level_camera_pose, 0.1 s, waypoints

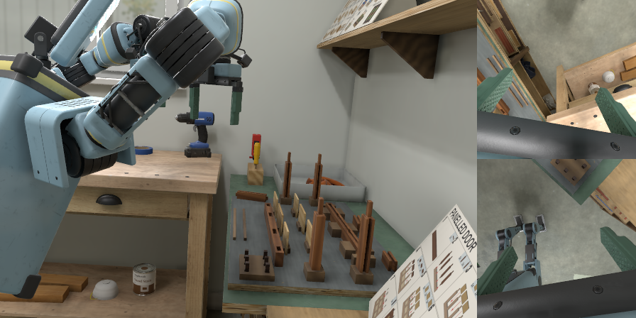R -51 96 1017, 0 100 0, 80 0 -60, 110. L -263 90 1309, 0 100 0, -80 0 60, 110. Base. Camera 504, 1 18 98, 100 -6 0
R487524504500600500580500440110 L434522577500600500420500560110 B500500500

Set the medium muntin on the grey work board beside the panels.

R487524505500600500580500440110 L435523578500600500420500560110 B511504487
